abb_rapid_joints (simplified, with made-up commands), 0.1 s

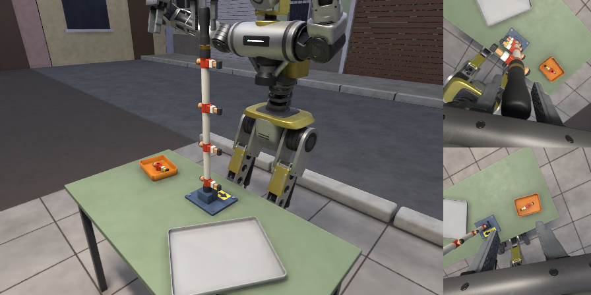R joints 130 64 -85 116 113 -112 -114, 344 -273 1212, 23 -5 -97, -17 -99 1, 55. L joints 153 9 -116 90 -28 85 91, 335 0 1224, 0 -1 -100, 47 -88 1, 46. Torso joints 425. Base. Camera 859 662 1224, -61 -68 -41, -75 67 1
T_ROB_R: MoveAbsJ [129.6,63.6,-84.9,116.2,112.7,-112.0,-113.9], v10, fine, tool0;
T_ROB_R: g_MoveTo 55.4;
T_ROB_L: MoveAbsJ [152.7,9.4,-116.1,90.5,-28.5,85.1,90.8], v10, fine, tool0;
T_ROB_L: g_MoveTo 45.6;
Set_torso [424.6];
Set_base [0.0,0.0,0.0];

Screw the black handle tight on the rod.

T_ROB_R: MoveAbsJ [129.5,63.6,-85.0,116.3,112.6,-111.9,-113.9], v10, fine, tool0;
T_ROB_L: MoveAbsJ [153.1,9.2,-116.7,90.6,-28.1,84.8,118.0], v30, fine, tool0;
Set_base [-0.1,0.0,0.0];
